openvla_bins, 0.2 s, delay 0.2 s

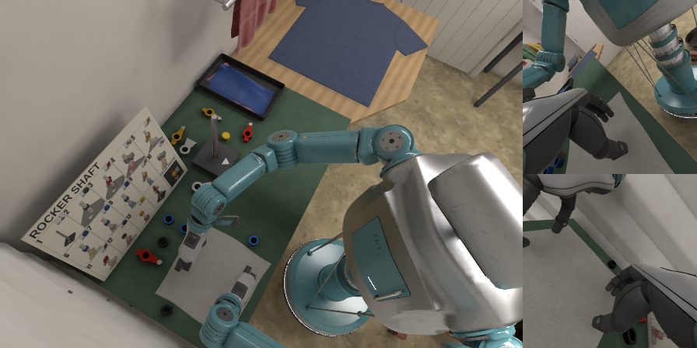R -200 239 938, -17 43 89, -47 76 -45, 52, tips 15 14 125, 21 80 126, 4 80 125. L -58 330 912, -15 38 91, -47 78 -40, 52, tips 15 -13 125, 21 -80 125, 4 -81 126. Base. Camera 1012, 11 -43 -90

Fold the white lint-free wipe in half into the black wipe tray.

126 132 133 128 128 128 138 128 128 128 128 128 128 128 128 128 128 131 133 128 128 128 138 128 128 128 128 128 128 128 128 128 128 128 128
